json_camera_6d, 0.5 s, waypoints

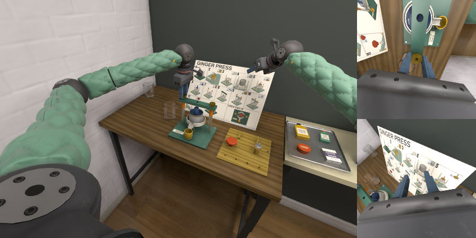R 387 -251 845, -23 5 97, 95 -19 24, 39. L 26 -131 879, -1 81 58, -61 46 -65, 27. Base. Head 41 35. Camera 610, 0 -81 -58
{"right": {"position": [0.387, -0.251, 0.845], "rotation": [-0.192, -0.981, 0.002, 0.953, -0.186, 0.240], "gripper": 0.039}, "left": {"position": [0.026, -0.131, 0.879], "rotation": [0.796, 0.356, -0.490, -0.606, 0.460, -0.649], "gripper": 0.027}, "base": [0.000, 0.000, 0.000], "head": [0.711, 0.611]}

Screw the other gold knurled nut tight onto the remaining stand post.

{"right": {"position": [0.387, -0.250, 0.846], "rotation": [-0.192, -0.981, 0.002, 0.953, -0.186, 0.240], "gripper": 0.039}, "left": {"position": [0.027, -0.128, 0.881], "rotation": [-0.136, 0.581, -0.803, -0.991, -0.082, 0.109], "gripper": 0.021}, "base": [0.000, 0.000, 0.000], "head": [0.711, 0.611]}
